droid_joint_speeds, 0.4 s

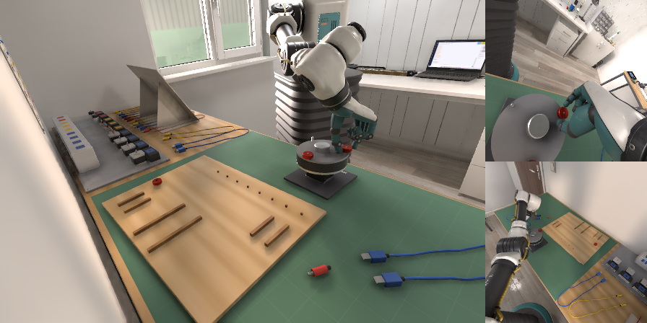R joints 67 8 41 42 -112 -92, 604 -210 105, 0 0 -100, -15 99 0, 17, tips 15 25 124, 15 69 126, 6 44 74, -10 40 66, -21 39 60. Torso joints 353. Base. Camera 1103 -545 387, -87 13 -48, 19 98 -9

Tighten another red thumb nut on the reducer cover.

[-0.24, 0.04, 0.48, 0.09, 0.03, 0.46, 0.93, 0.000, 0.021, -0.001, 0.000, -0.013, 0.000, 0.000, 0.000, 0.000, 0.000, 0.000, 0.000, 0.000, 0.000, 0.000, 0.000, 0.000, 0.000, 0.000]
